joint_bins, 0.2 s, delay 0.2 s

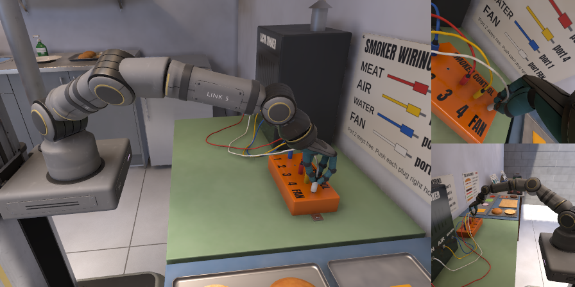R joints 42 57 38 56 -23 39 -15, 655 -200 86, 1 -1 -100, 100 0 1, 0, tips 13 33 104, 20 43 105, 5 46 105. Torso joints 538. Base. Camera 378 -700 456, 9 88 -46, 99 -11 -3

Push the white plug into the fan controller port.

128 129 128 128 128 127 128 0 128 128 128 128 128 128 128 129 128 128 128 128 128
